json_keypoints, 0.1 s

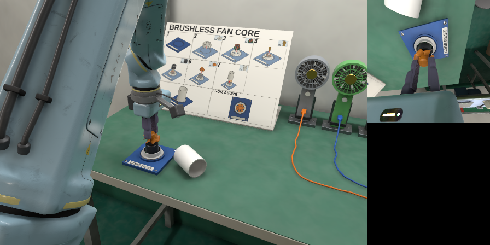R 535 153 77, 1 1 -100, -100 1 -1, 19. Camera 23 -191 421, 80 39 -46, 44 -90 0
{"arm": {"points": [534.7, 152.1, 197.0, 554.9, 152.6, 77.1, 515.9, 152.9, 76.9]}}

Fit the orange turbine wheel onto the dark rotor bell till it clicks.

{"arm": {"points": [534.9, 152.1, 191.0, 545.4, 152.6, 71.1, 525.4, 152.8, 71.0]}}
